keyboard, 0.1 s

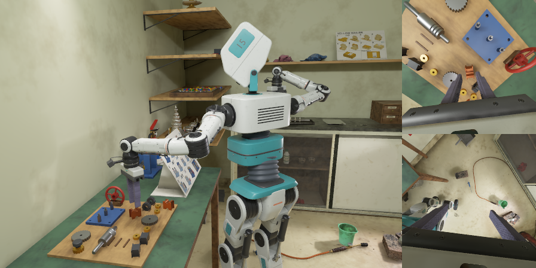R 484 320 1853, 0 100 0, 86 0 51, 128. L -300 576 1122, 1 100 0, -63 1 78, 42. Base. Camera 659, -1 24 97, 100 2 0

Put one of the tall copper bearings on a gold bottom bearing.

L> a1
